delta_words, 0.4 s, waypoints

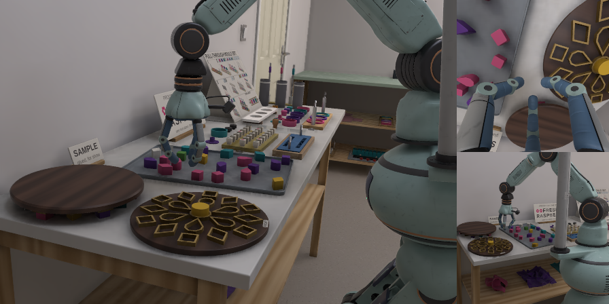R -78 280 931, 0 100 -1, -38 0 -92, 33, tips 0 -25 147, 21 12 147, -21 12 147. Base. Camera 365, 1 27 96, 100 -5 0

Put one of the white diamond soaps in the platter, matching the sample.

R left 38 away 144 tipaway 0 open 1t500500500i500500500m500500500 B500500500
